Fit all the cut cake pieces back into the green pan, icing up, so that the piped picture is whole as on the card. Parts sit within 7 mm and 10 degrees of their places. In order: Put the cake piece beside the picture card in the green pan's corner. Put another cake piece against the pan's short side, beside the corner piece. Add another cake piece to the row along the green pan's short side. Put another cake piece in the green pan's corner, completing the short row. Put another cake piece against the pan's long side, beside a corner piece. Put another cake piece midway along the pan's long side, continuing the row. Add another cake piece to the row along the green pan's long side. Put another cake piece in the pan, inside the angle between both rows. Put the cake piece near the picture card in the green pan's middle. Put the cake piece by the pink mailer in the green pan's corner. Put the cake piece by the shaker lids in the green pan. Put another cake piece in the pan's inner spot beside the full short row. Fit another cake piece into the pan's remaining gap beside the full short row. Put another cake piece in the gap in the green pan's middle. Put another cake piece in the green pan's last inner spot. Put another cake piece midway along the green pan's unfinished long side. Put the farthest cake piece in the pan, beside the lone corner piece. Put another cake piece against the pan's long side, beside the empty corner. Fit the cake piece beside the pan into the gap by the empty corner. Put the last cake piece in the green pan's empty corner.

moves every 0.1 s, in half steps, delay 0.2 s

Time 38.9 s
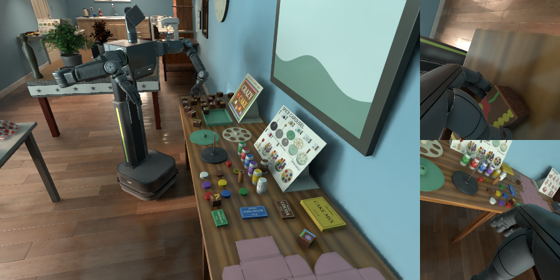C532 R400631553500600500587500450081t513490603i518589604m503590605r489590602l476588586e306604568 L477695736516595472596478482044t513492605i520434606m506435606r491467556l482468550e452599780

Lt500489499m500504499
L498486500i500504499m500505499r500500497
L498464500i500505499l501500498
L500434498500498500500i500506500m499506499r500500498
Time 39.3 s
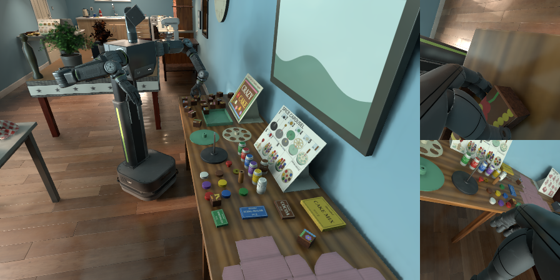C532 R400631553500600500587500450081t513490603i518589604m503590605r489590602l476588586e306604568 L477695736516595472596478482042t513489604i520434605m506435605r491467554l482468549e452599780

L501406494500494500500r500500498l500500498
L507398481500484500500i500504500r500500498l500500498
L515408464500470500500
L523434444500452502500m500504499r500500498l500499498
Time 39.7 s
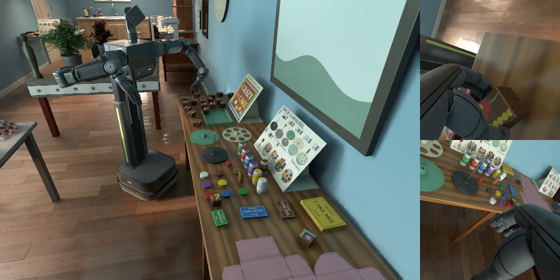C532 R400631553500600500587500450081t513490603i518589604m503590605r489590602l476588586e306604568 L477681735518594472596477485040t513489604i520436605m505437605r492467551l482467546e445599785

L531464427500438502500
L536484416500430502500t500491499i499504499m500505499r500499498
L539494411500426500500
L539498411498424500500
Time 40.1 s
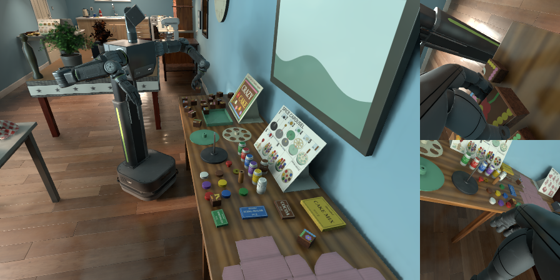C532 R400631553500600500587500450081t513490603i518589604m503590605r489590602l476588586e306604568 L483672724525595480596478517039t513488604i520437605m505437605r492467549l482467544e448597783

L537498410498422500500
L537498410498422500500
L540498409498424500500
L540498409498424500500
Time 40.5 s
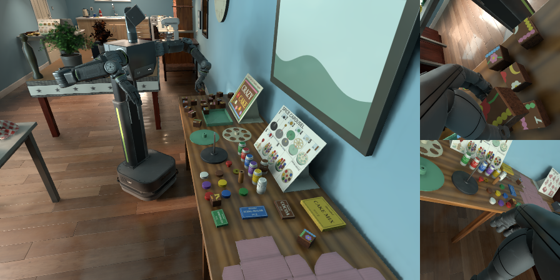C532 R400631553500600500587500450081t513490603i518589604m503590605r489590602l476588586e306604568 L489672711531595492582478553038t512488604i519437605m505437605r492466549l482467544e456596776

L540498409499424498500
L540498409497424497500
L540498407497424497500
L542502407496424499500
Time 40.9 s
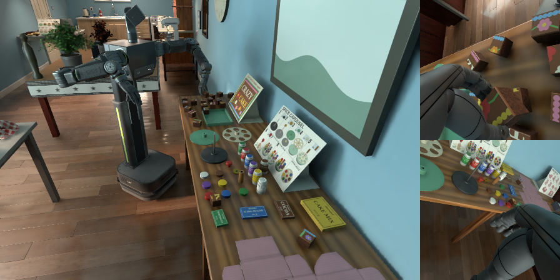C532 R400631553500600500587500450081t513490603i518589604m503590605r489590602l476588586e306604568 L497672696531595508550477584038t512487604i519437605m505437605r492466549l482467544e465594767

L542512407498424500500
L541524413498426500500
L538534416499432498500
L531536431499442498500
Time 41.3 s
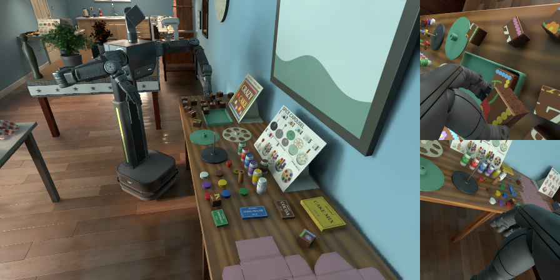C532 R400631552500600500587500450081t513490603i518589604m503590605r489590602l476588586e306604568 L505674678524595522502477597038t512487604i519437605m505437605r492466549l482467544e473594753

L522532450499458498500
L513524472499474498500
hold
L501504496
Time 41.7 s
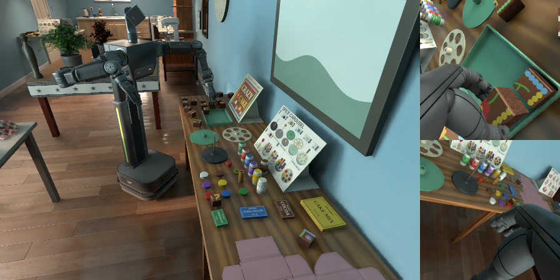C532 R400632552500600500587500450081t513490603i518589604m503590605r489590602l476588586e305604568 L509680669517595528476477594037t512487604i519437605m505437605r492466549l482467544e478597741

hold
hold
hold
L499514504499504498500
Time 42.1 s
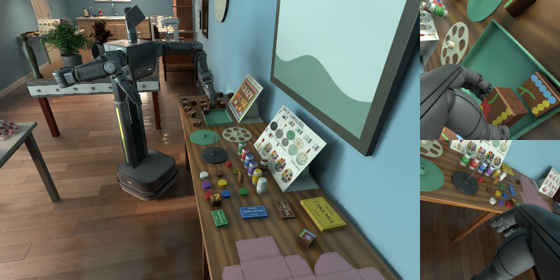C532 R400631552500600500587500450081t513490603i518589604m503590605r489590602l476588586e305604568 L510681668517595528473477594037t512487604i519437605m505437605r492466549l482467544e478598740

L501530506499506498500
L501546506
L499550504
L495548505
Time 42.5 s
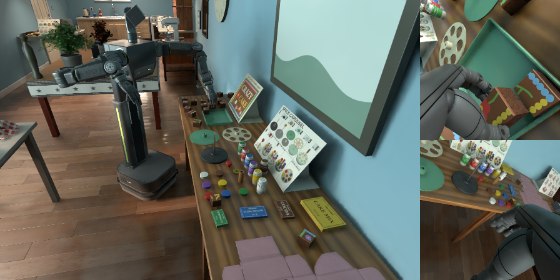C532 R400631552500600500587500450081t513490603i518589604m503590605r489590602l476588586e305604568 L510685668519594527475478594037t512487604i519437605m505437605r492466549l482467544e478600739

L490538506
L490524506
L493514504
hold
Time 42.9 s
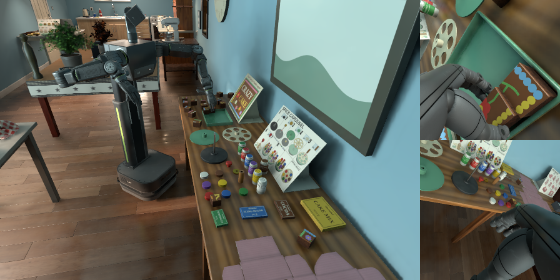C532 R400632552500600500587500450081t513490603i518589604m503590605r489590602l476588586e305604568 L509693669519595527475478594037t512487604i519437605m505437605r492466549l482467544e478604738

hold
hold
Lt499494499i500503500m500504499r500499499l500499499
L497496503t500498500i500501500m500501500l500499500
L497492503t500501500i500499500m500499500r500501500l500500501
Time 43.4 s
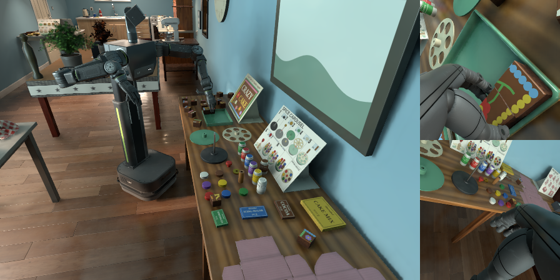C532 R400632552500600500587500450081t513490603i518589604m503590605r489590602l476588586e305604568 L509693669519595527475478594037t512487604i519437605m505437605r492466549l482466544e478605738

L498486501t500501500r500501501l500501501
L500470502t500502500i500498500m500498500l500501500
L499454506t500503500i500497500m500497500
L499428520500498502500t500506500i500494500m500493500r500500501l500500501
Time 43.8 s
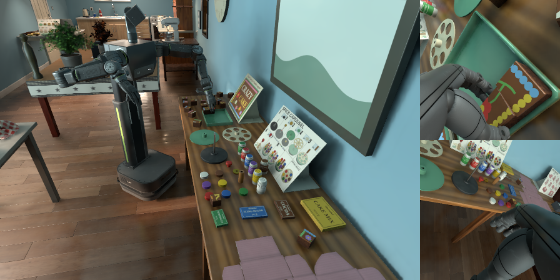C532 R400632552500600500587500450081t513490603i518589604m503590605r489590602l476588586e305604568 L509691669519594527475478594041t512489604i520436605m505436605r492466549l482467545e478604739

L500414543499494504500i500493500m500492500r500500502l500500502
L503428577499490506500i500494500r500499504l500500503e476458575
L504454606498486510500
L503480628497482512500r500500503
